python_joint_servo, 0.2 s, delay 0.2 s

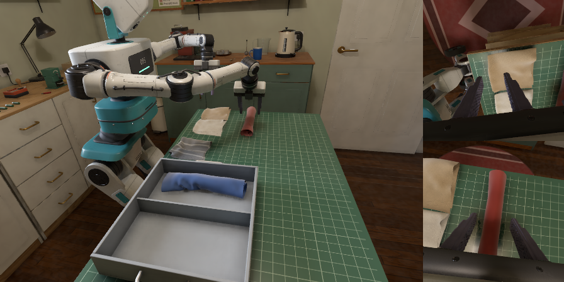R joints 83 -6 -78 43 -87 73 -41, 577 136 72, 3 45 -89, 100 -6 0, 72. L joints 108 79 -100 125 105 -86 -47, 345 287 110, -1 -20 -98, 100 -6 0, 45. Torso joints 295. Base. Camera 589 -904 508, -17 85 -50, 98 17 -5
right.servo_j([1.454, -0.109, -1.356, 0.743, -1.518, 1.280, -0.710])
right.gripper.move(0.072)
left.servo_j([1.880, 1.376, -1.749, 2.185, 1.840, -1.500, -0.824])
left.gripper.move(0.045)
torso.move(0.295)
base.move(0.000, 0.000, 0.000)

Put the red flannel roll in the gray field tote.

right.servo_j([1.395, -0.151, -1.370, 0.665, -1.528, 1.221, -0.766])
